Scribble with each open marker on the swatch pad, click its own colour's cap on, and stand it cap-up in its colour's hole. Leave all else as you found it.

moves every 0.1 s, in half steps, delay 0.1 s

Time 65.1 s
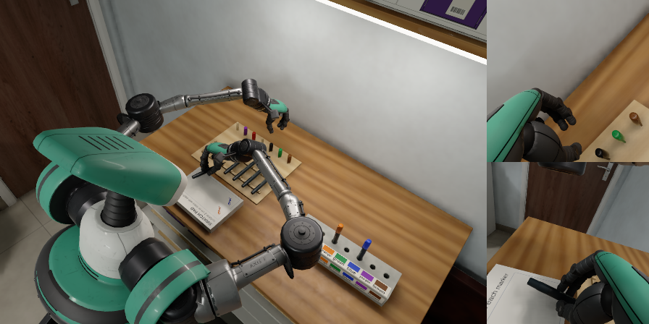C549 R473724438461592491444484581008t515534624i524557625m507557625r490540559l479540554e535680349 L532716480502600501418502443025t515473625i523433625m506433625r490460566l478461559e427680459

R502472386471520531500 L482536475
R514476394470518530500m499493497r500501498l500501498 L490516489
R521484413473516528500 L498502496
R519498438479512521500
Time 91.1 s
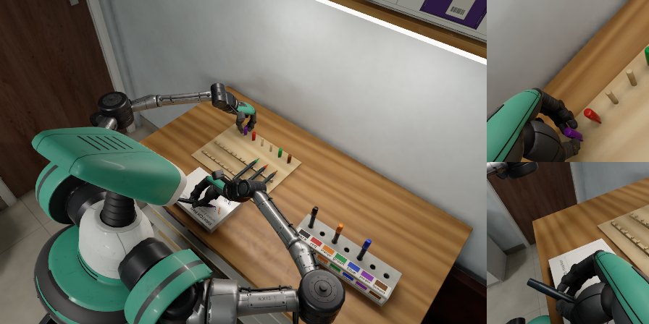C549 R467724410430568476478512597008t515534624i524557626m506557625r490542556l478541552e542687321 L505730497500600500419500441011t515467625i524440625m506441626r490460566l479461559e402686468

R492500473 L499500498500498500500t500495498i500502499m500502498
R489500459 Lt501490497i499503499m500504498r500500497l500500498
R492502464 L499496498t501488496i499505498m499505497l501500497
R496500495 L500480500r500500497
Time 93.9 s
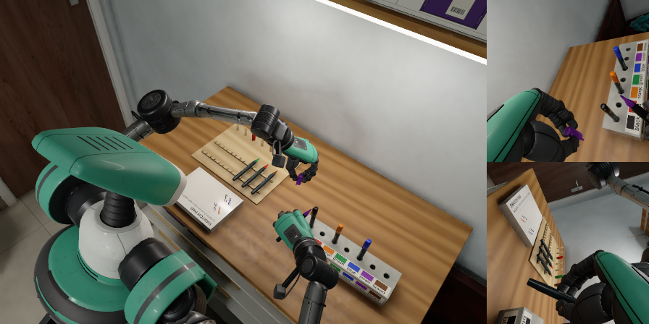C549 R535704373529573562432471567008t515534624i524557626m506557625r490542556l478541552e507692254 L541684399500600500400500493006t515464624i524441625m506445625r490458556l478458551e445660437

R521518508534472451500 L512476446499508498500e506464457
R525522521534474451500 L508490474e504484476
R531524529534478455500 L504496494500502500500
R530520530527484463500
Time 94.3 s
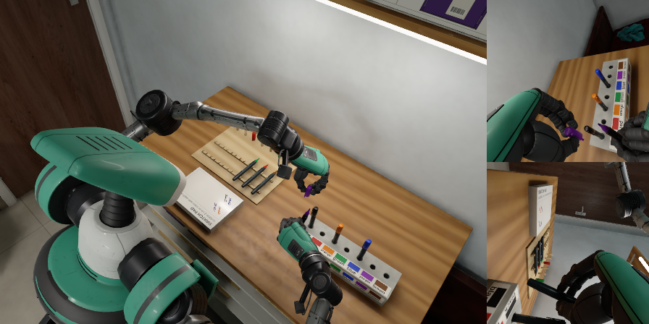C549 R541706375536543583413484546008t515534624i524557626m506557625r490542556l478541552e505698254 L544679387500600500400500500006t515464624i524441625m506445625r490458556l478458551e448653427

R523514525519490474500
R511506515511494486500 L497498499
Ri498490496r499501500l500500499 Lt500492498i499508498r500499499
R500500500
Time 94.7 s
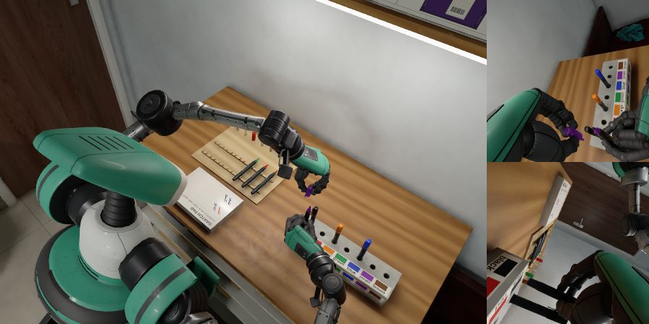C549 R545709381534523591407495536008t515534624i524557626m506557625r490542556l478541552e510699258 L544679387500600500400500500006t515464624i524441625m506445625r490458556l478458551e448653427

Rt501515495
R499500498 L499500498
R499508498501500497500 L500504491499500498500
R499514498 L502510481496502495500e499492498
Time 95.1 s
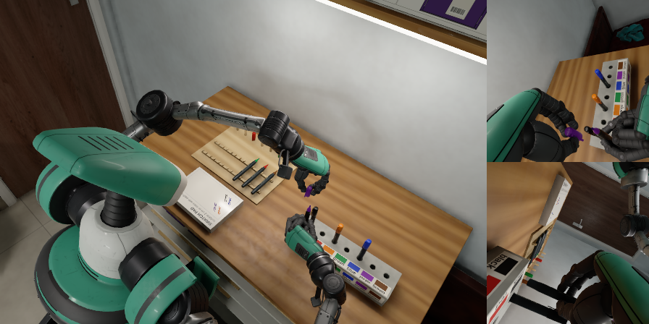C549 R546709380534523591407496536008t515534624i524556625m506557625r489543556l478541551e510699258 L544679387500600500400500500006t515464624i524442625m506445625r490457556l478458551e448653427

R499510498 L504514476496502495500e496488495
L505512478496500495500e497490495
L503518483e500502500
L500520491499500498500
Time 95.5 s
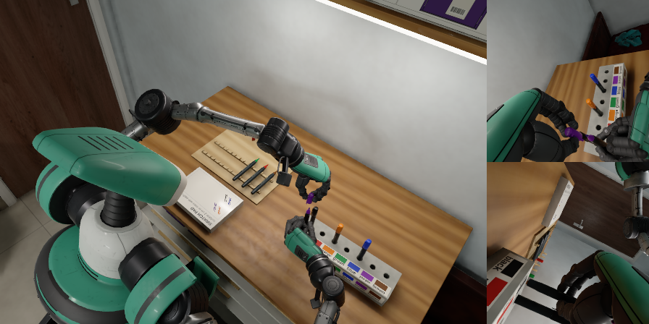C549 R545711380534522591407496536008t515534624i524556625m506557625r489543556l478541551e510700257 L545682383503600498400503501006t515464624i524442625m506445625r490457556l478458551e447651427

L499524498t501490497i498507497m500501500
L500524500
L500524500
R500500500 L500522500
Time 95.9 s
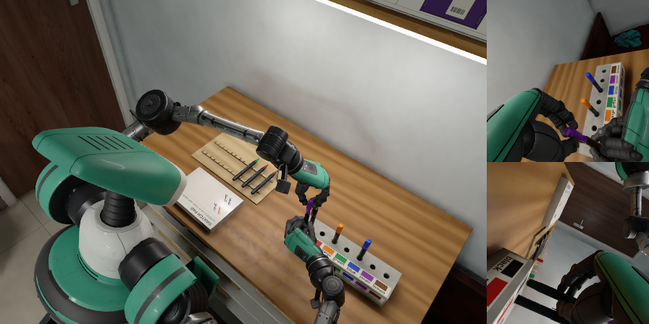C549 R545711380534522591407496536008t515534624i524556625m506557625r489543556l478541551e510699257 L545686382504600497400504501006t515464624i524442625m506444625r490457556l478458551e448653428

L498514501
hold
hold
hold
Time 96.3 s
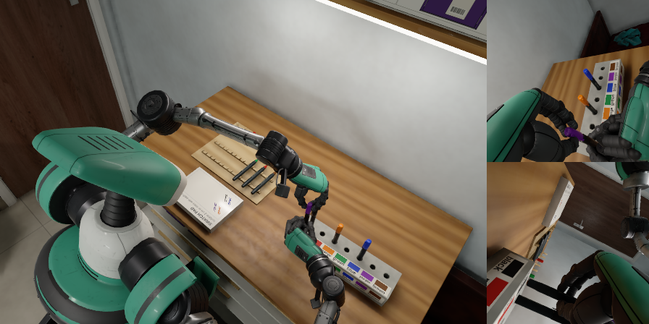C549 R546711380534522591407496536008t515534624i524556625m506557625r489543556l478541551e510699257 L545690382504600497400504501006t515464624i523442625m506444625r490457556l478458551e448654429

L499500498t501495499i499504499
L500502500t500501500i500501500m500501500
L500504500i500499500m500499500
L500500500t500501500i500498500m500498500
L499482498t500501500i500498500m500497500
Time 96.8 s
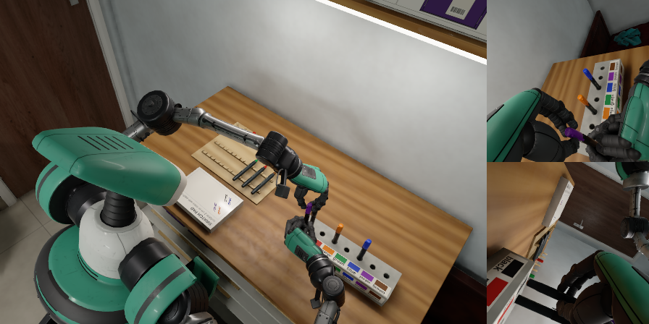C549 R546711380534522591407496536008t515534624i524556625m506557625r489543556l478541551e510699257 L545690382504600497400504501009t515466624i524441626m506444625r490457556l478458551e448654429

L499460498t500503500i500497500m500496500
L500452500t500508500i500492500m500489500r500501504l501502502
L500456500t500512500i500489500m500486500l501502503
L498472501i500492500r500502507l500502506
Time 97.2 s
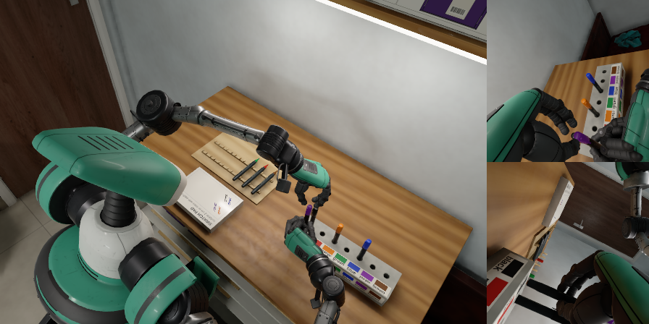C549 R546711380534522591407496536008t515534624i524556625m506557625r489543556l478541551e510699257 L545684382504600497400504501017t515469624i524436625m506438625r490457557l478459552e448653427

Li500496500
Lr500500503l500501503
L500500500r500500502l501500502
Lt501500500i500499500r500500502
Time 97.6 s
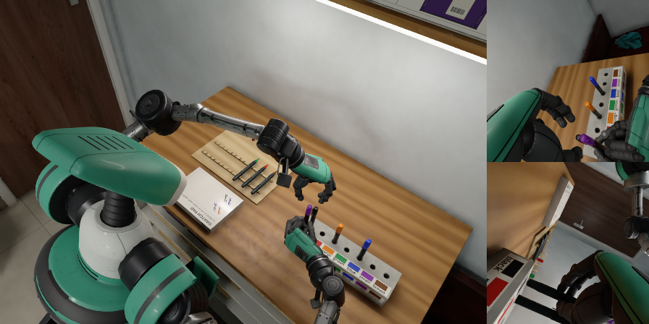C549 R546711380534522591407496536008t515534624i524556625m506557625r489543556l478541551e510699257 L545680382504600497400504501036t514478624i524428626m506427625r490459564l478461558e448652426

Lt515495501i501490501m500495502r500500502
Lt541474493i502465496m500479504r500501516l500501506
Lt551454477i503442482m500445495r496477548l496493529
Lt536439461i502445474m499431479r492426549l487461544
Lt498438455m498446474r492397513l478425524
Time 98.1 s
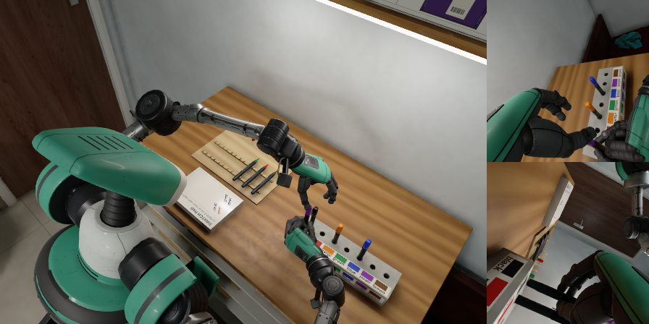C549 R546711380534522591407496536008t515534624i524556625m506557625r489543556l478541551e510699257 L545681382504600497400504501044t555456618i526393622m506402629r490460586l481461569e448652426

Lt486460469i500485486r496420484l484426497
Lt486483488i500494493m499491491r500465479l496457485
Lt494496498r500491491l500487490
L500502500499500498500t498499499r500497497l501495495
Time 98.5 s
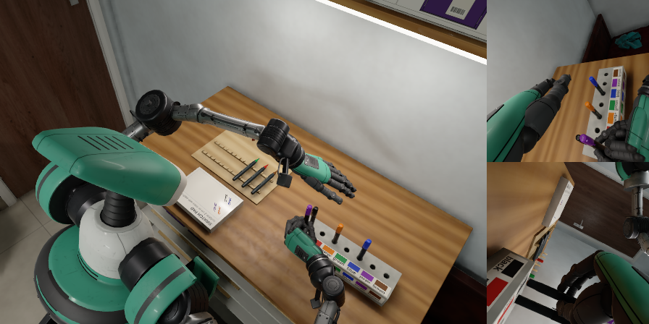C549 R546711380534522591407496536008t515534624i524556625m506557625r489543556l478541551e510699257 L545681382504600497400504501030t558397575i527358598m504348603r482358600l459383590e448652426

L507518501499500489500t499499500l501496496e493498512
Rt502515496m500493496 L516540501501498478500
L531566501502496462500
L541584494504494452500e504540531
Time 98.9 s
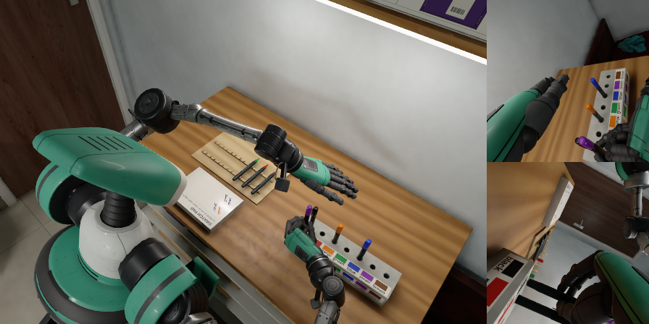C549 R546711380534522591407496536008t515534624i524556625m506557625r489543556l478541551e510700257 L547685382511599497401511500030t556396575i527357597m504347602r482355597l460378586e446652429

L543588484505488454500e524564518
L540578477504484461500e537578498
R500504500498500501500 L528558480503486472500e531576496
R498506501496500500500 L513542490501492484500e520560500
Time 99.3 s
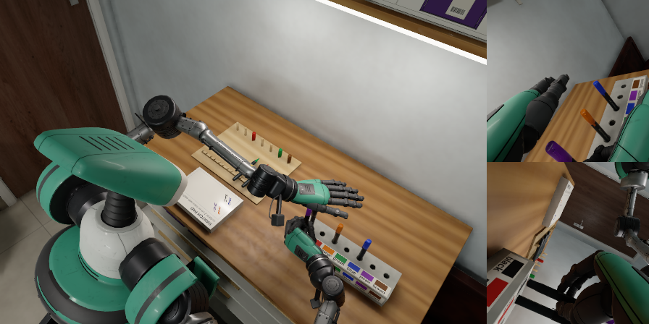C549 R546711380534522591407496536008t515533625i523556625m506557624r489543556l478541551e510700258 L557701380541591503409541493030t556396575i527357596m504347602r482355597l460378585e450663432

R498506501496500500500 L501532497e509544505
L500528500e508538503
R500500500 L501526502e506540504
L500530500e504544505
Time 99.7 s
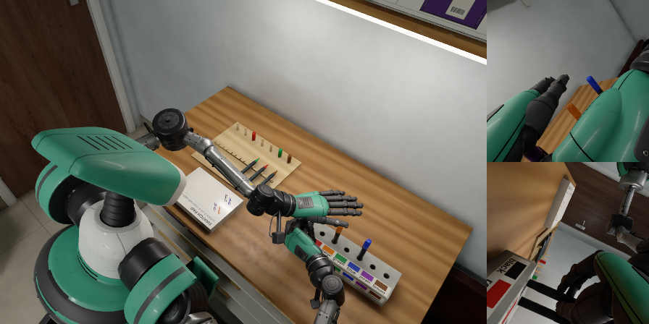C549 R545712380534524591407497536008t515533625i523556625m506557624r489543556l478541551e510699258 L559709378547588505412547490030t556396575i527357596m504347602r482355597l460378585e453674433

L498534501e504536503
Rt502517494i498492497m500495497 L501542502
L504542503
hold
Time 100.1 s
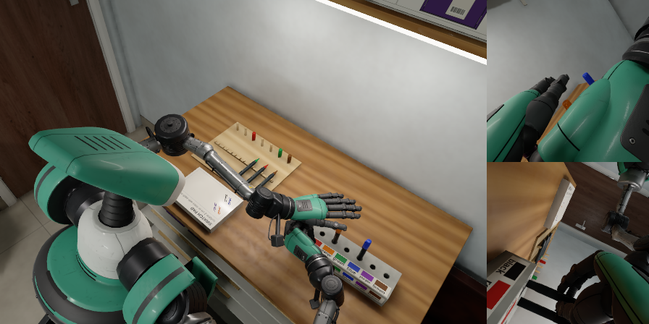C549 R545712380535524591407497536008t515533625i523556625m506556624r489543556l478541551e510698258 L558711378546588505412547491030t556396575i527357596m504347602r482355597l460378585e453679433

L508540507
hold
L508536507
L508518507
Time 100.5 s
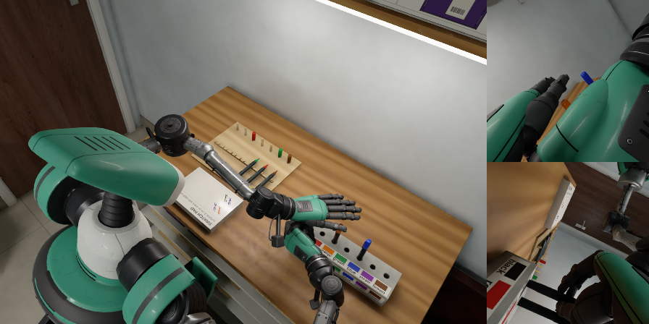C549 R545712380535524591407497536008t515533625i523556625m506556624r489543556l478541551e510699258 L558711378545589505411545491030t556396575i527357597m504347602r482355597l460378585e454678433

L508494507
R501494502 L501468506
R502488499 L482446500498502492500e487476515
R514480493500502500500 L441442488499508494500e470468536
